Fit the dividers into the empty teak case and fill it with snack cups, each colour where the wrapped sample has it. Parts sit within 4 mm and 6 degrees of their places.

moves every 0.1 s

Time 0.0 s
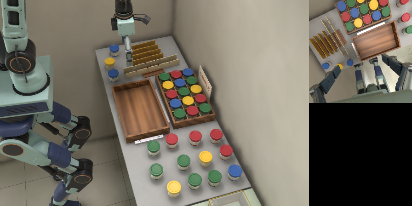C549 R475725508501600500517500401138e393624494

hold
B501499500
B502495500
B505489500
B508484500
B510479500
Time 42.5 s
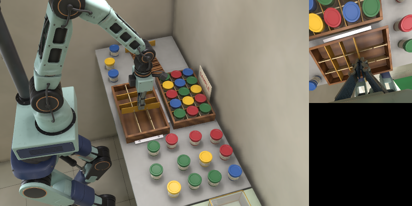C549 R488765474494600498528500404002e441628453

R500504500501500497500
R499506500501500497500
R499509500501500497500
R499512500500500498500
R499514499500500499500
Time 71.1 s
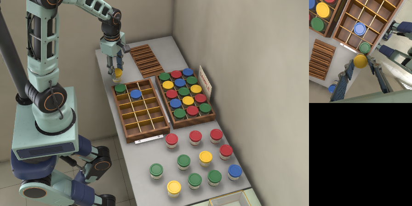C549 R461754514501600501452501412048e424625458

R516501453
R514500458
R511500466
R508500477
R504500490
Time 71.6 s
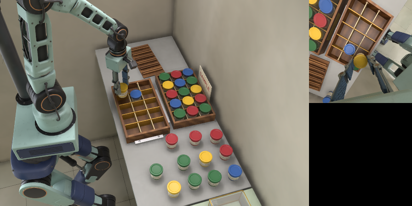C549 R469754491501600501452501412048e420623450

hold
hold
hold
R499511500
R499523500
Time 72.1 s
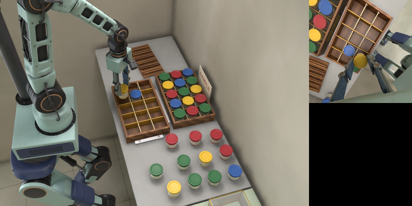C549 R469756491501600500452500412048e421623451

R499527500
R500524500
R500519500
R500514500
R499507500
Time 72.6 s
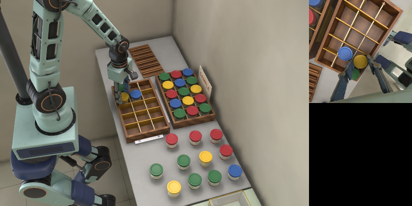C549 R469768491501600500452500412048e431626457

hold
hold
R500502500500500500513
hold
hold
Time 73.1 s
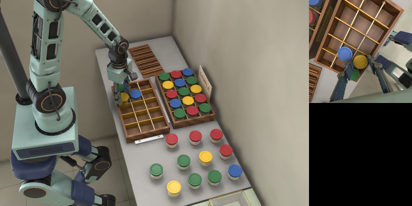C549 R469768491501600500452500412052e431626458

hold
R500497500
R502485498
R505474495
R514476485
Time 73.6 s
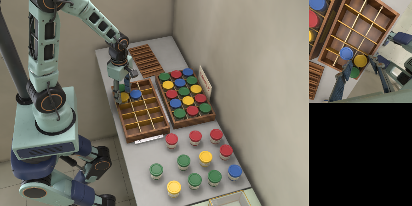C549 R469764490501600500452500412061e426624454

R524486475
R532494468500500501500
R535499464
R536501462
R537500462
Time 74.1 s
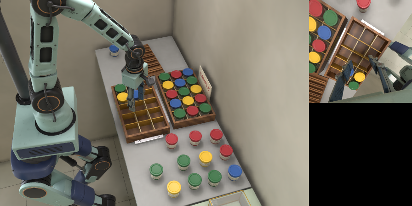C549 R484759474500600501452501412061e430625450

R536500463
R536500463
R536500462
R536501463
R537502462
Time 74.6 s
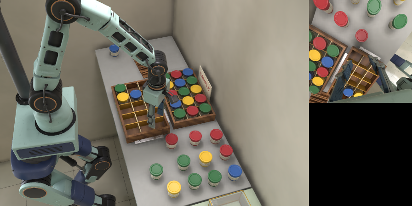C549 R506759450500600500452500412061e442628446

R534503465
R527506471
R520510479
R510507490500500499500
R503502497
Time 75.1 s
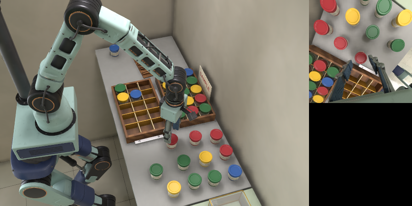C549 R519762437500600500452500412061e454634442

hold
hold
hold
hold
R500509500
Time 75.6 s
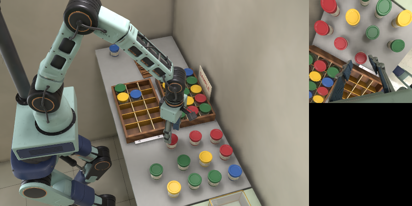C549 R519762436501600500452500412061e453633442

R500517500
R499519500
R500515500
R500508500
R500503500
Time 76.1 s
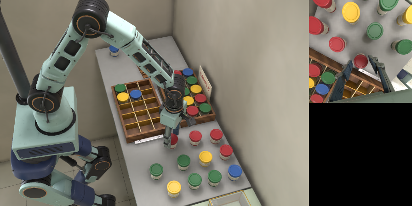C549 R519770436501600500452500412061e458636442

hold
hold
R500500500500500500484
hold
hold
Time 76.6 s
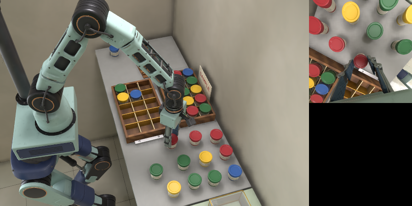C549 R519770436501600500452500412048e458636442

hold
R500497500
R500484500
R500470500500500500495
R496465503
